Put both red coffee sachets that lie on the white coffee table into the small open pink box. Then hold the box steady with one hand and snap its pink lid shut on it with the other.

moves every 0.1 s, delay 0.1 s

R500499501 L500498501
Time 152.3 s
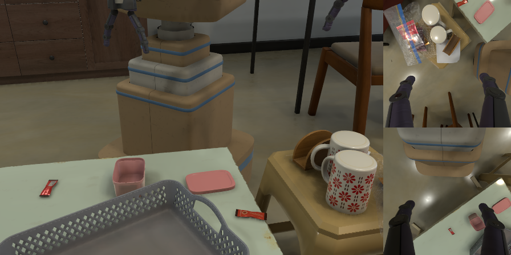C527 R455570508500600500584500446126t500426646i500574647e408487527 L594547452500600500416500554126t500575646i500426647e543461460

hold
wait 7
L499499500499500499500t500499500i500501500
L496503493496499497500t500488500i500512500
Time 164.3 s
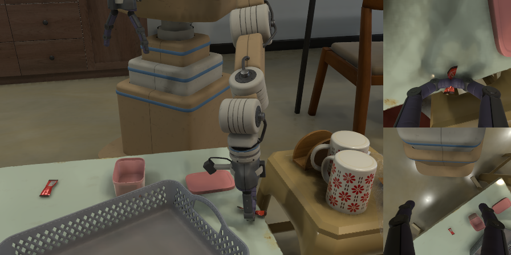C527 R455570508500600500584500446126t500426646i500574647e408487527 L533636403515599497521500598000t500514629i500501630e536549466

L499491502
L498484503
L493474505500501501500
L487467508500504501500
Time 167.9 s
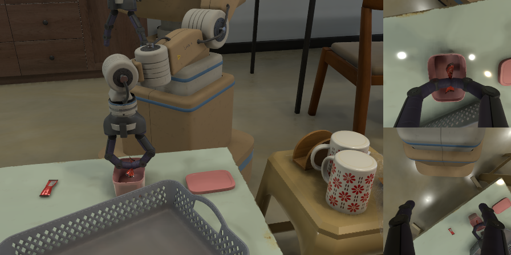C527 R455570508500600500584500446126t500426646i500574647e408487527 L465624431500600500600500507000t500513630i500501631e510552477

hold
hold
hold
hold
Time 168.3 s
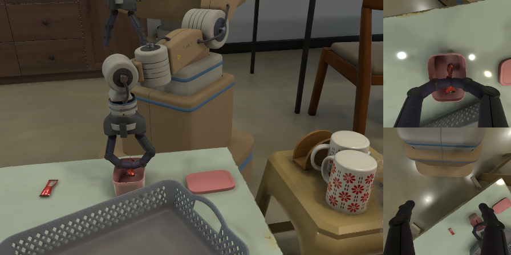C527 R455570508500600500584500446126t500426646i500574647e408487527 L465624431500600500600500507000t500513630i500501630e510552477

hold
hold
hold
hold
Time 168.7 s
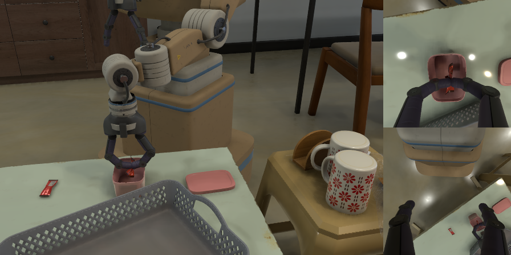C527 R455570508500600500584500446126t500426646i500574647e408487527 L465624431500600500600500507000t500513630i500501630e510552477

hold
hold
hold
hold
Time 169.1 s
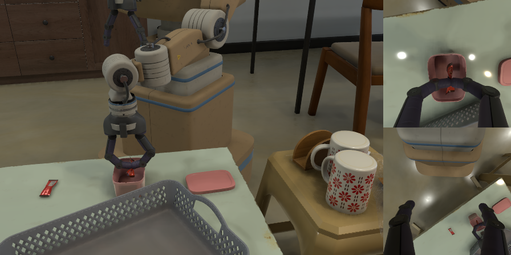C527 R455570508500600500584500446126t500426646i500574647e408487527 L465624431500600500600500507000t500513630i500501630e510552477

hold
hold
hold
hold
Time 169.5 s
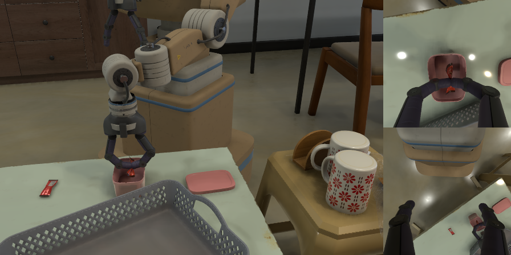C527 R455570508500600500584500446126t500426646i500574647e408487527 L465624431500600500600500507000t500513630i500501631e510552477

hold
hold
hold
hold
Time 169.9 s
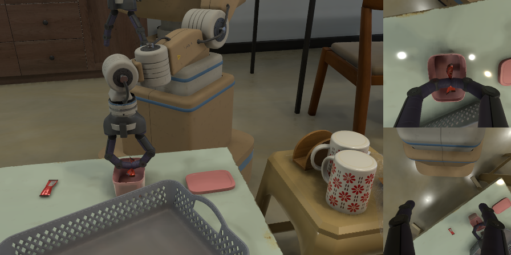C527 R455570508500600500584500446126t500426646i500574647e408487527 L465624431500600500600500507000t500513630i500501631e510552477

hold
hold
hold
hold
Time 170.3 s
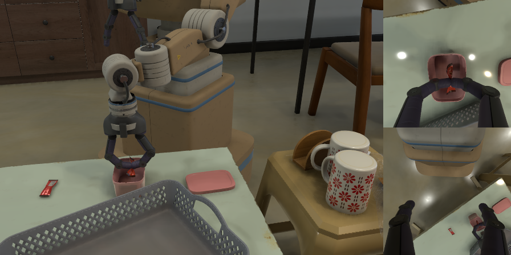C527 R455570508500600500584500446126t500426646i500574647e408487527 L465624431500600500600500507000t500513630i500501631e510552477

hold
hold
hold
hold
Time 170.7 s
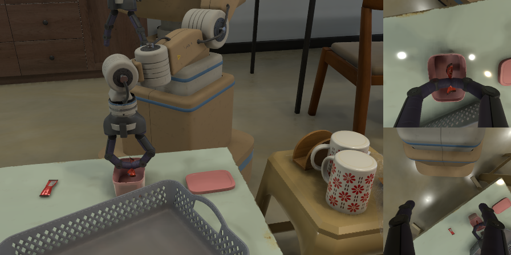C527 R455570508500600500584500446126t500426646i500574647e408487527 L465624431500600500600500507000t500513630i500501631e510552477

hold
hold
hold
hold
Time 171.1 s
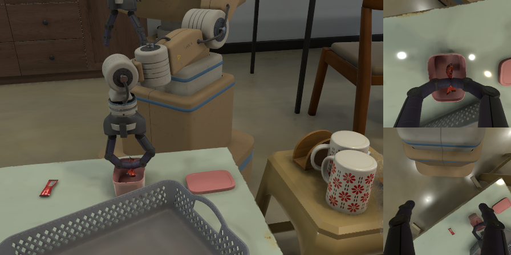C527 R455570508500600500584500446126t500426646i500574647e408487527 L465624431500600500600500507000t500513630i500501631e510552477

hold
hold
hold
hold
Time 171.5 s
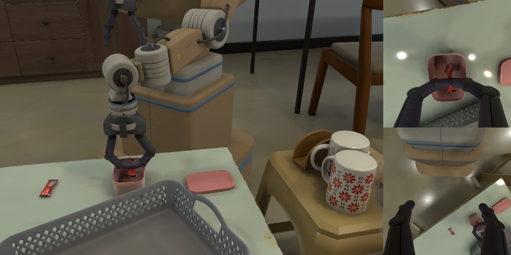C527 R455570508500600500584500446126t500426646i500574647e408487527 L465624431500600500600500507000t500513630i500501630e510552477

hold
hold
hold
hold
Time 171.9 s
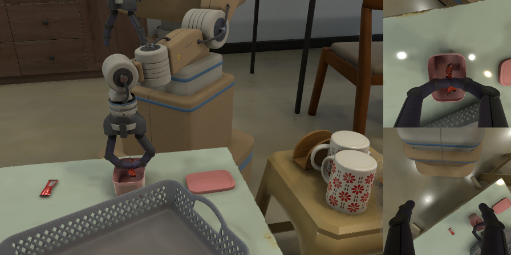C527 R455570508500600500584500446126t500426646i500574647e408487527 L465624431500600500600500507000t500513630i500501630e510552477

hold
hold
hold
hold
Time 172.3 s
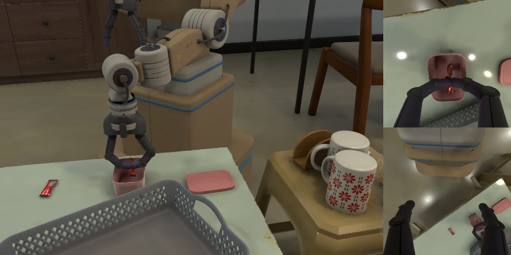C527 R455570508500600500584500446126t500426646i500574647e408487527 L465624431500600500600500507000t500513630i500501630e510552477

hold
hold
hold
hold
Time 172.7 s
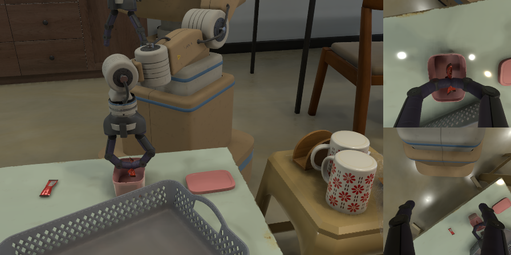C527 R455570508500600500584500446126t500426646i500574647e408487527 L465624431500600500600500507000t500513630i500501630e510552477

hold
hold
hold
hold
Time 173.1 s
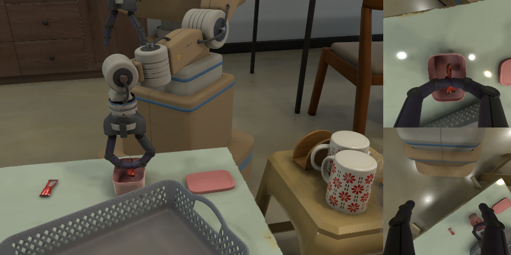C527 R455570508500600500584500446126t500426646i500574647e408487527 L465624431500600500600500507000t500513630i500501630e510552477

hold
hold
hold
hold
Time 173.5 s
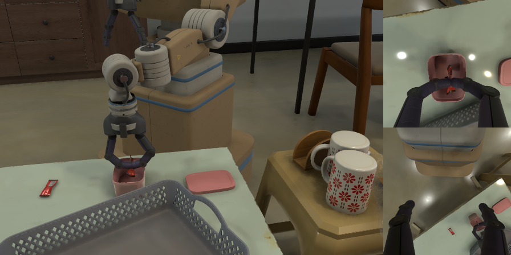C527 R455570508500600500584500446126t500426646i500574647e408487527 L465624431500600500600500507000t500513630i500501630e510552477

hold
hold
hold
hold
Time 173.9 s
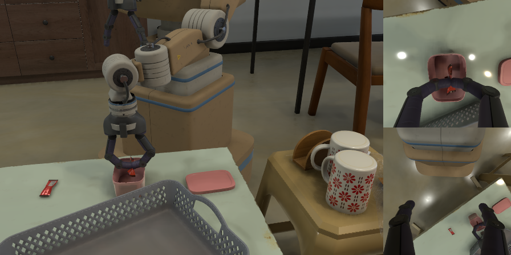C527 R455570508500600500584500446126t500426646i500574647e408487527 L465624431500600500600500507000t500513630i500501630e510552477

hold
hold
hold
hold
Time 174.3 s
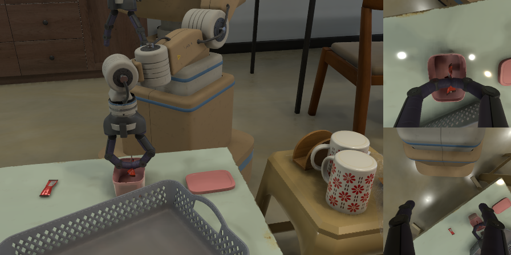C527 R455570508500600500584500446126t500426646i500574647e408487527 L465624431500600500600500507000t500513630i500501630e510552477

hold
hold
hold
hold
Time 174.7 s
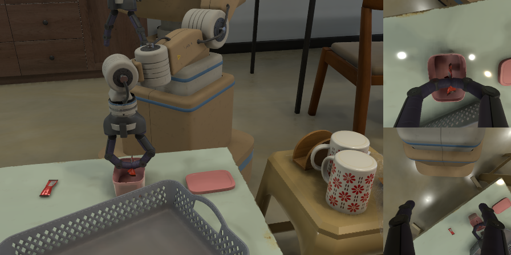C527 R455570508500600500584500446126t500426646i500574647e408487527 L465624431500600500600500507000t500513630i500501630e510552477

hold
hold
hold
hold
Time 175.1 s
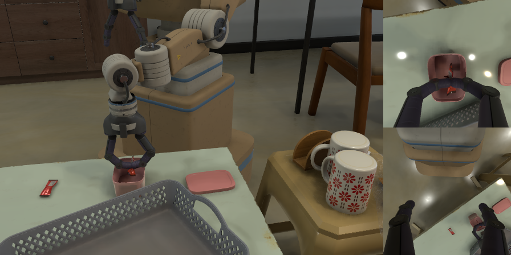C527 R455570508500600500584500446126t500426646i500574647e408487527 L465624431500600500600500507000t500513630i500501630e510552477

hold
hold
hold
hold
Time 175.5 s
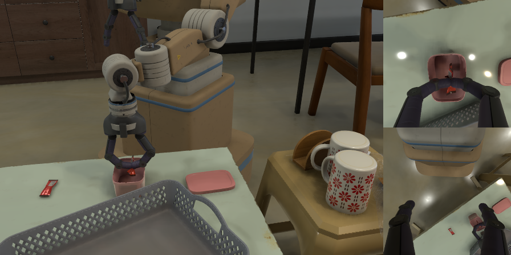C527 R455570508500600500584500446126t500426646i500574647e408487527 L465624431500600500600500507000t500513630i500501630e510552477

hold
hold
hold
hold
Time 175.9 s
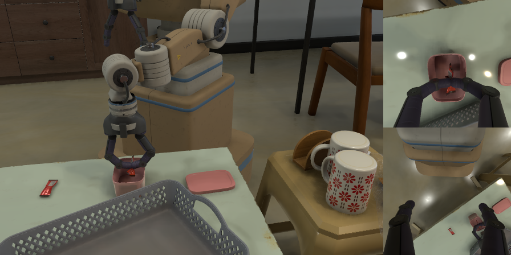C527 R455570508500600500584500446126t500426646i500574647e408487527 L465624431500600500600500507000t500513630i500501630e510552477

hold
hold
L501496501t500496498i500505496
L500494502t500503500i500493499
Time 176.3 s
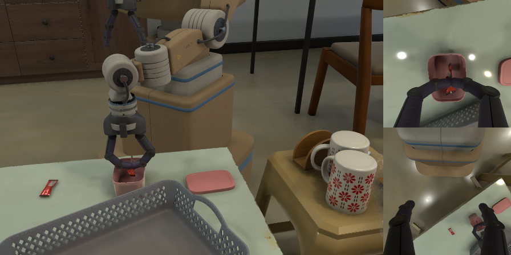C527 R455570508500600500584500446126t500426646i500574647e408487527 L465624431500600500600500507000t500513630i500501630e510552477

L500491502t500511502i500479501
L500488502t500514501i500473501
L501483501t500511501
L500480501
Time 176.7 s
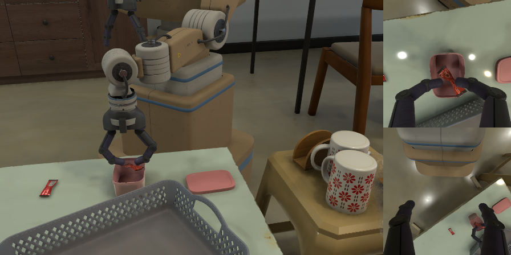C527 R455570508500600500584500446126t500426646i500574647e408487527 L465620431499600499600501507027t500524631i500481631e510552478

L493478501499501500500t500502500
L485477501497503500500
L474474500494505501500t500500499
L466471499491508501500
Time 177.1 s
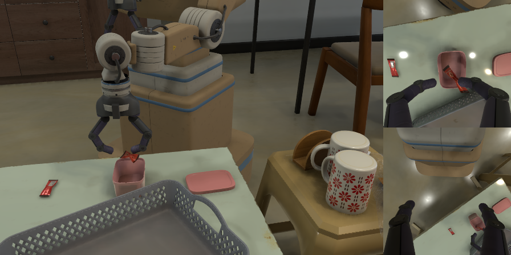C527 R455570508500600500584500446126t500426646i500574647e408487527 L461612430499600497600501504038t500528631i500473631e508552479

L459467498488511502500
L458467498486512502500
L458468499486512502500
L457468499485512502500
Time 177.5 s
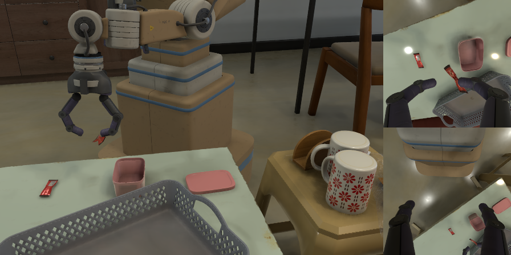C527 R455570508500600500584500446126t500426646i500574647e408487527 L444599429495598480599503488038t500528630i500473631e502546478

L458469499486512502500
L457469499486512502500
L461472499488511502500
L467476499490509502500
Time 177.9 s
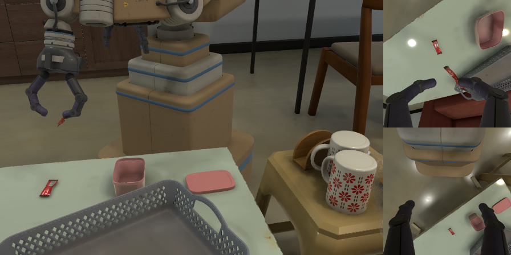C527 R455570508500600500584500446126t500426646i500574647e408487527 L426587427488592463596501472038t500528630i500473631e494538477

L477482500494505502500
L484487500496503502500
L492493500
hold
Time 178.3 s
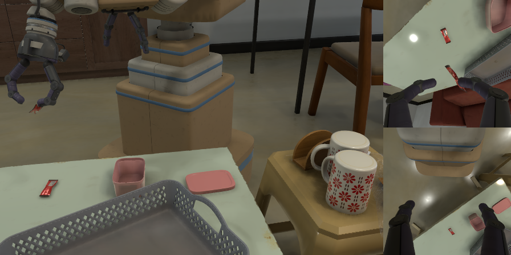C527 R455570508500600500584500446126t500426646i500574647e408487527 L417581427483588456594500465038t500528630i500473631e489530477

hold
hold
hold
hold
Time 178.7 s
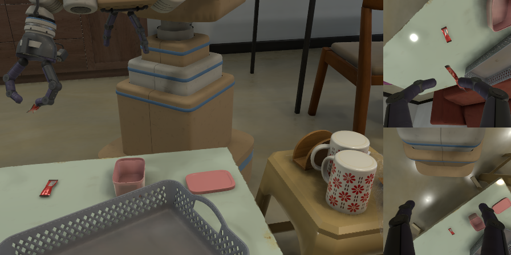C527 R455570508500600500584500446126t500426646i500574647e408487527 L416581426483588456594500465038t500528630i500473631e488529477

L502499501
hold
L502499502
hold
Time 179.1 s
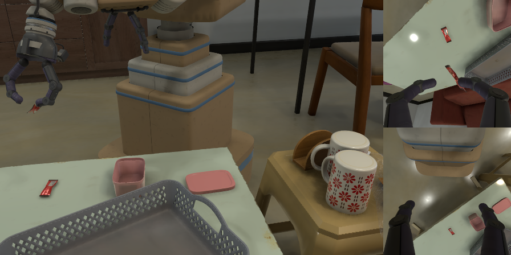C527 R455570508500600500584500446126t500426646i500574647e408487527 L416581426483588456594500465038t500528630i500473631e488529477

hold
hold
L501499501
R500502501e498508499 L501502501e498500500
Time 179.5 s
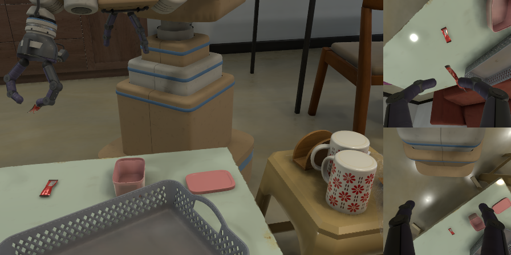C527 R455570508500600500584500446126t500426646i500574647e408487527 L417581427483588456594500465038t500528630i500473631e489529477

R500509501e497517497 L501508501e498508499
R500516501e497525496 L502516502500500499500e498518498
R500521501500500500500e497528496 L502522501e499525497
R501526501e498529495 L501526501e499528497
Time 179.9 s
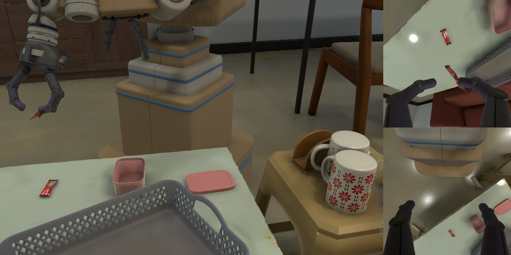C527 R455575508500600500584500446126t500426646i500574647e408492526 L417587427484589456594500465038t500528630i500473631e488533477

R501527501501500500500e498527496 L501526501e499527497
R501526502501500499500e497527496 L501524502501500500500e499527497
R501526502502500499500e496529496 L501522501e499527497
R501528502502500499500e495531495 L501522501e499528497
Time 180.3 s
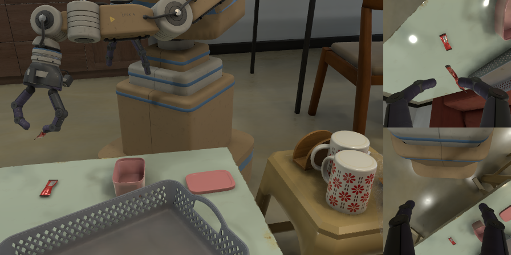C527 R455587508501600502584500446126t500426646i500574647e407504524 L417598427484589457594500465038t500528630i500473631e489545476

R501527502502500498500e496530495 L501521501e500527497
R501526503502500498500e495530496 L501521502e499526497
R501525503502500498500e496529496 L500520502e499526497
R501525502502500499500e496529495 L500518501e499526497
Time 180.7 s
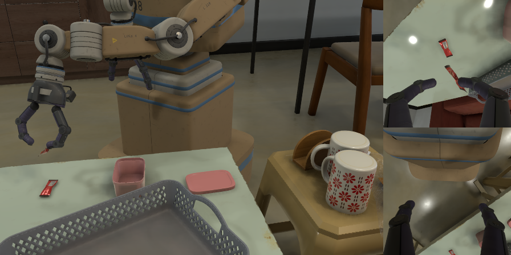C527 R455598509504600505584500446126t500426646i500574647e406516522 L417608427484589457594500465038t500528630i500473631e489558474

R501526502502500499500e496530495 L501519501e499527497
R502525503503500498500e496530495 L501519500e499526496
R502527503503500498500e496531495 L501519500e499527496
R501526503503500498500e496531495 L500518500e499528497
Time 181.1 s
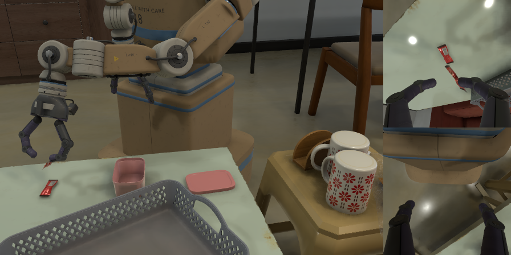C527 R456610510506599509584500446126t500426646i500574647e405528520 L417616427484589457594500465038t500528630i500473631e489569473

R501521503e496527495 L500514501499500500500e498527497
R501513502501500499500e497519496 L500507501e498519497
R501506502 L500501500499500501500
R500500501
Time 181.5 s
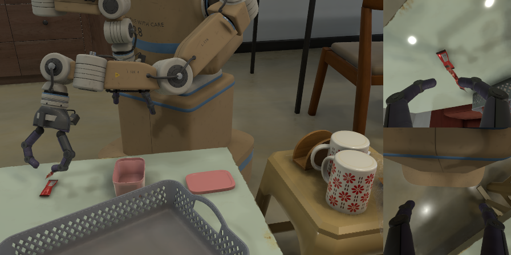C527 R456618510508599511584500446126t500426646i500574647e403539518 L417622427484589457594500465038t500528630i500473631e489581472

L501499501
hold
hold
hold
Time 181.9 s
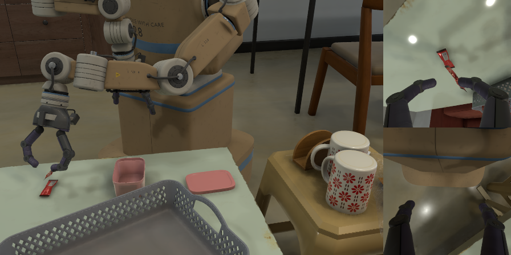C527 R456618510508599512584500446126t500426646i500574647e403539518 L417621426483588456594501465038t500528630i500473631e489581472

hold
hold
hold
R501495495499503498500t500509500i500491500e496494501 L501497501497500502500
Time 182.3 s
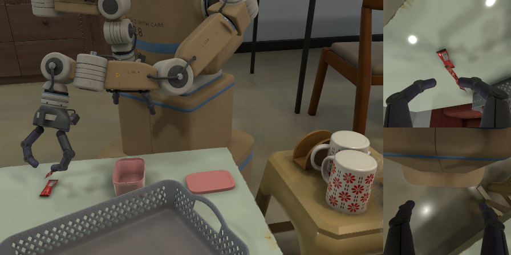C527 R456618510508599512584500446126t500426646i500574647e403539518 L417621426483588456594501465038t500528630i500473631e489581472

R501491488499507496500t500512500i500488500e492489502 L502497502494501504500
R501491482498512493500t500511500i500489500e484487505 L504497503491502507500
R501493481498516490500t500508499i500491499 L506497504489502509500
R501494480497519488500t500506500i500496500 L511496506487504511500
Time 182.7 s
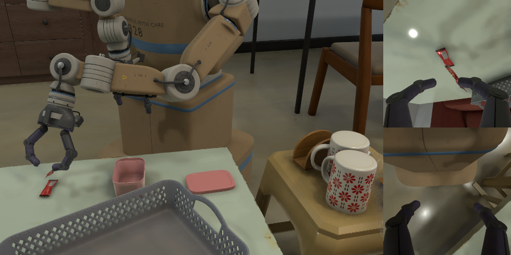C527 R457616506514599509579495438109t500437646i500562647e400536519 L417621427478584450593503463038t500528630i500473631e493585471

R502496481497521487500t500502500i500501500 L518499507486506512500
R501497481496522487500t500502501i500488501 L529500507488508513500
R501497481496523487500t500499500i500498500 L538501505491510513500
R501498481496523487500t500506501i500488501 L544497499496512514500
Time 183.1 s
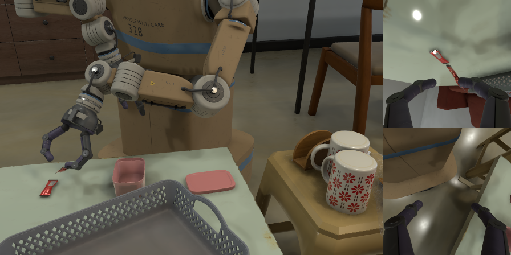C527 R458614496534594497552478417096t500442647i500554647e389540522 L426620429458567438588512454038t500528630i500473631e512591465

R502498481496522487500t500500499i500504499 L545491492501514514500
R502499482496522486500t500500499 L543481489506514513500e565498500
R502499482496523486500 L539475490510512511500e549489497
R501499482496523486500t500499500 L535475496514509506500e532478488
